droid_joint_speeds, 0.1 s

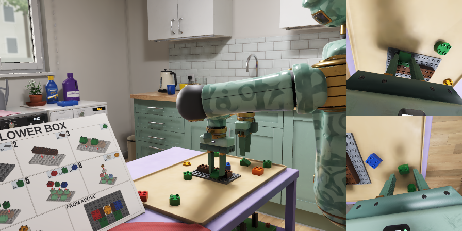R joints 96 45 -100 115 -127 94 41, 443 -179 62, 1 1 -100, 4 -100 -1, 48. L joints 93 16 -100 95 110 -95 12, 463 27 38, 0 1 -100, 99 -13 0, 30. Torso joints 272. Base. Camera -2 983 401, 55 -82 -16, -83 -55 -3

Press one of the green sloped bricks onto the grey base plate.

[0.00, 0.00, 0.00, -0.02, 0.00, 0.00, -0.01, 0.57, -0.08, 0.01, -0.01, -0.06, -0.09, 0.05, -0.07, 0.81, 0.000, 0.000, 0.000, 0.00]
